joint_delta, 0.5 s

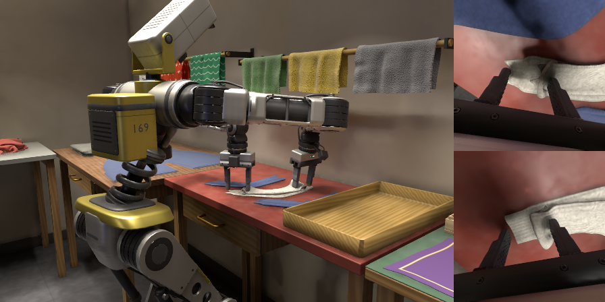R joints 83 44 -96 87 -88 70 -37, 501 -203 784, 3 17 -98, -98 20 0, 60. L joints 78 5 -96 102 -103 86 -60, 321 -62 784, 0 0 -100, 38 -93 0, 60. Torso joints 326. Base. Camera -580 -852 1130, 72 67 -18, 68 -73 -2

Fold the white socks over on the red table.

R497472508432514508458500 L501533496545496500513500 B500500500
